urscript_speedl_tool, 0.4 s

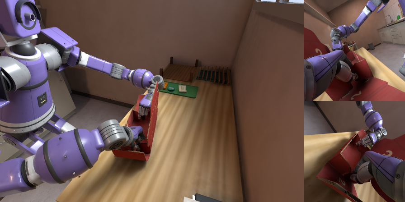R -67 505 366, 28 96 -4, 17 -1 99, 0, tips 15 40 124, 17 52 125, 6 45 63, -10 43 56. L -73 515 563, -30 90 -33, 28 41 87, 0, tips 13 -41 123, 17 -53 125, 7 -45 63, -10 -43 55. Base. Camera 1372, -1 59 81, 100 2 0

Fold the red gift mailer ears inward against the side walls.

speedl(in_tool([0.001, 0.001, 0.003, 0.00, 0.00, 0.00]), a=5) # right
rq_move(255) # right
set_thumb([0.000, 0.000, 0.000]) # right
set_index([0.000, 0.000, 0.000]) # right
set_middle([0.000, 0.000, 0.000]) # right
set_ring([0.000, 0.000, 0.000]) # right
speedl(in_tool([-0.001, 0.005, -0.009, -0.08, -0.23, -0.02]), a=5) # left
rq_move(255) # left
set_thumb([0.003, -0.001, -0.001]) # left
set_index([-0.001, -0.001, 0.003]) # left
set_middle([0.000, 0.000, 0.000]) # left
set_ring([0.000, 0.000, 0.000]) # left
set_base([0.000, 0.000, 0.000])
